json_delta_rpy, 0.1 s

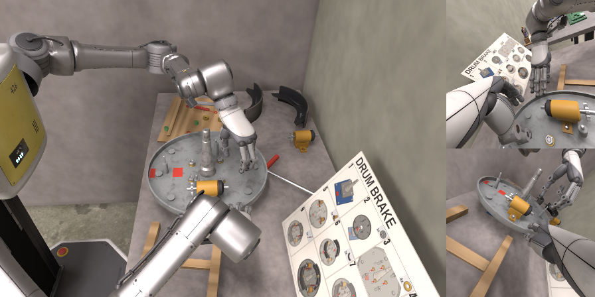R 636 -199 78, 0 1 -100, 17 99 1, 39, tips 31 105 101, 29 155 105, 5 166 109, -19 156 105. L 657 2 183, -4 -3 -100, -62 78 0, 58, tips 13 -14 134, 25 -88 135, 7 -88 136, -11 -43 71. Base. Camera 588 -667 804, 4 76 -65, 100 -5 0

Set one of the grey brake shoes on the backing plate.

{"right": {"grip": 0.36, "middle": {"middle_x": 0.0, "middle_y": -1.7, "middle_z": 1.9}}, "left": {"position": {"x": 13.9, "y": 9.0, "z": -0.2}, "rotation": {"roll": -0.3, "pitch": 0.2, "yaw": 7.4}, "grip": 0.56}}
